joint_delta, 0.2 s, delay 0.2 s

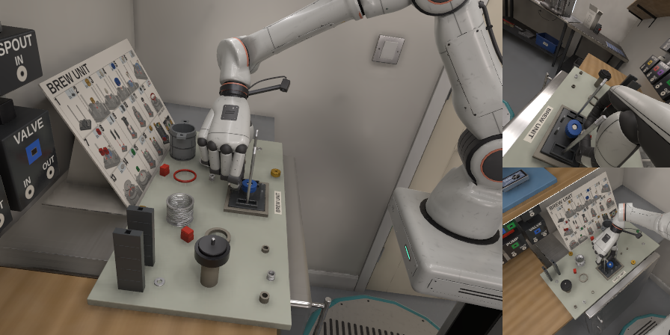R joints 9 31 94 13 88 -141, 579 52 900, -10 3 -99, -2 100 4, 0, tips 24 51 155, 26 80 157, 10 62 92, -14 58 82, -31 58 74. Torso joints 478. Base. Camera 497 716 1342, 7 -86 -51, -98 -15 12

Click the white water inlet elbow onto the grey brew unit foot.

R500504500503496499500t504527484i506475483m500501498r499501498l500500499 B500500500
